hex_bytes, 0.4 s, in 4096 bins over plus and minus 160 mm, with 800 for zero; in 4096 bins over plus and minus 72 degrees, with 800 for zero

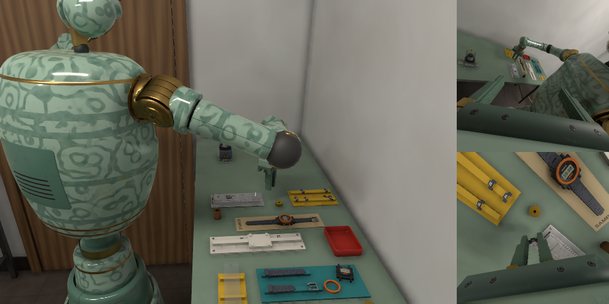R 145 635 1061, 0 100 0, -54 0 -84, 18. L -443 279 1283, 80 30 -51, -39 -39 -84, 110. Base. Camera 1499, 0 43 90, 100 0 0

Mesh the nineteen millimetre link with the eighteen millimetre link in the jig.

5299F27FC7FE8025C8DC3800800800800800800000800800800
